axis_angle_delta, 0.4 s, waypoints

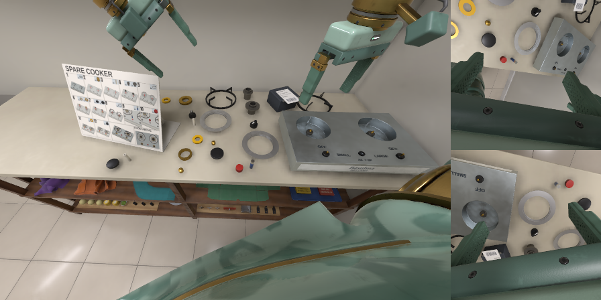R 320 -353 346, 0 0 -100, 0 100 0, 110. L 552 -66 375, -3 -57 -82, -18 -81 56, 110. Base. Camera 124 -28 535, 55 -23 -80, -38 -93 0

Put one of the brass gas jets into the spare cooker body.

right position: 0.0 0.0 0.0
left position: 2.4 10.3 -1.8; rotation: 0.99 -0.11 -0.08 26.0
